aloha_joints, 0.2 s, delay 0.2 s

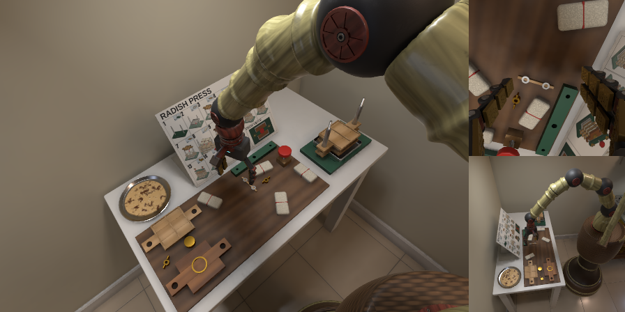R joints -38 31 31 80 -1 37 69, 526 382 105, 1 0 -100, 50 86 0, 97. Torso joints 255. Camera 47 335 801, 62 6 -78, -1 -100 -8
[-0.659, 0.535, 0.547, 1.398, -0.014, 0.651, 1.198, 0.74, 0.255]

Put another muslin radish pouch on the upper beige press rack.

[-0.785, 0.632, 0.527, 1.307, 0.000, 0.668, 1.258, 0.74, 0.255]
